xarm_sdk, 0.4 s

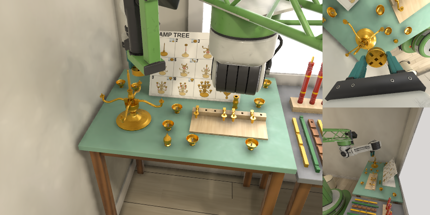R 737 82 279, -1 -1 -100, -90 -44 1, 57. Base. Camera -120 425 765, 73 -36 -59, -47 -88 -4
arm.set_servo_cartesian([737.5, 82.5, 279.0, 179.4, -0.1, -63.8])
arm.set_gripper_position(518)
base.move(0.0, 0.0, 0.0)

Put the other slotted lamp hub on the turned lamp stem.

arm.set_servo_cartesian([795.3, 129.2, 284.7, 179.8, -0.1, -69.8])
arm.set_gripper_position(428)
